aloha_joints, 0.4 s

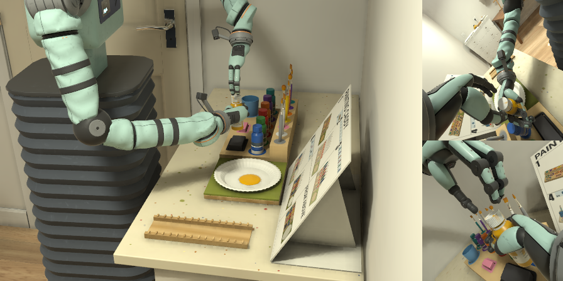R joints 10 13 -33 81 115 -34 -1, 397 43 157, -17 97 -16, 98 17 1, 0, tips 11 44 99, 18 40 102, 4 30 99. L joints 68 41 -78 100 102 -51 -12, 405 4 231, 3 0 -100, 1 100 0, 42, tips 13 -12 104, 20 -67 106, 6 -67 105. Torso joints 388. Base. Camera 544 -1446 780, -13 89 -44, 99 13 -3
[1.190, 0.719, -1.361, 1.743, 1.775, -0.891, -0.201, 0.52, 0.013, -0.012, 0.104, 0.020, -0.067, 0.106, 0.006, -0.067, 0.105, 0.178, 0.232, -0.581, 1.422, 2.010, -0.595, -0.024, 0.00, 0.011, 0.044, 0.099, 0.018, 0.040, 0.102, 0.004, 0.030, 0.099, 0.388, 0.000, 0.000, 0.000]

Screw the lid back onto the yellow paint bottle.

[1.099, 0.719, -1.332, 1.978, 1.037, -1.096, 1.043, 0.52, 0.013, -0.012, 0.104, 0.020, -0.067, 0.106, 0.006, -0.067, 0.105, 0.179, 0.232, -0.581, 1.421, 2.009, -0.594, -0.024, 0.00, 0.018, 0.067, 0.083, 0.016, 0.022, 0.092, 0.004, 0.027, 0.097, 0.388, 0.000, 0.000, 0.000]
